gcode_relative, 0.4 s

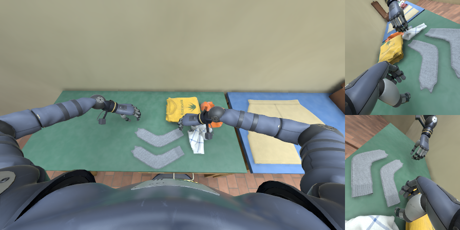R 409 -61 909, 1 6 -100, 19 98 6, 34, tips 15 22 124, 21 71 126, 4 71 126, -13 72 122, -28 75 110. L 464 268 900, 2 -7 -100, -24 97 -7, 34, tips 14 -22 124, 21 -71 125, 4 -72 125, -12 -72 122, -28 -74 109. Base. Head 3 58. Camera 119 3 1529, 53 3 -85, 5 -100 0

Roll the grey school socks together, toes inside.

T1 G91 G1 X6.4 Y14.6 Z-29.1 A0.4 B-0.2 C8.4 S34.4
T2 G91 G1 X-24.7 Y-9.9 Z-26.9 A0.0 B0.3 C-7.6 S34.3
